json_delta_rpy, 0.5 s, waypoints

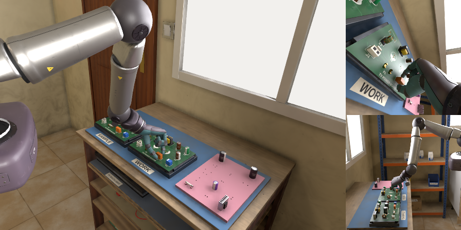R 539 146 861, 18 -45 -88, 94 34 2, 12, tips 15 27 124, 16 64 126, 7 44 65, -10 42 58, -22 41 52. Camera 215 -527 1407, 43 78 -45, 89 -46 6

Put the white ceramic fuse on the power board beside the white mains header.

{"arm": {"position": {"x": 0.0, "y": 0.0, "z": 0.2}, "grip": 0.11, "thumb": {"thumb_x": 0.1, "thumb_y": 1.4, "thumb_z": 0.0}, "index": {"index_x": -0.4, "index_y": 2.0, "index_z": -0.8}, "middle": {"middle_x": 0.0, "middle_y": -0.8, "middle_z": 8.0}, "ring": {"ring_x": 0.0, "ring_y": -2.5, "ring_z": 6.9}, "little": {"little_x": 0.9, "little_y": -1.5, "little_z": 6.6}}}
